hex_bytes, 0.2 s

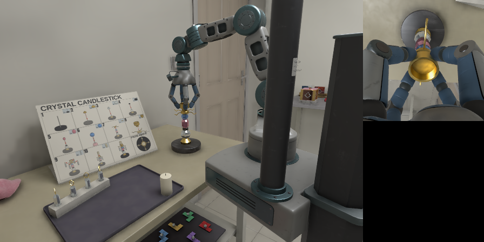R 4 206 983, -1 100 1, -13 -1 99, 38, tips 0 -28 156, 28 0 157, 0 29 156, -29 0 157. Base. Camera 421, -1 28 96, 100 4 0

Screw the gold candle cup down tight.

8008008007FB7FD80EDB1800800800800800800800800800800800800800800800
